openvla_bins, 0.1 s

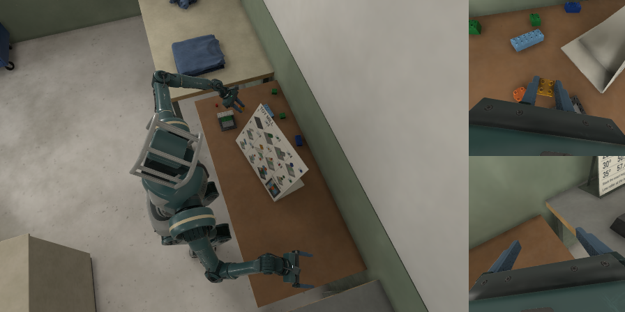R 313 476 1224, 88 26 39, -7 89 -44, 110. L 41 -279 1722, 67 53 52, -34 84 -41, 31. Base. Camera 1503, -2 -43 -90

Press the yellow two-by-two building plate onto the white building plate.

128 128 128 128 128 128 255 121 128 127 128 122 115 1 128 128 128
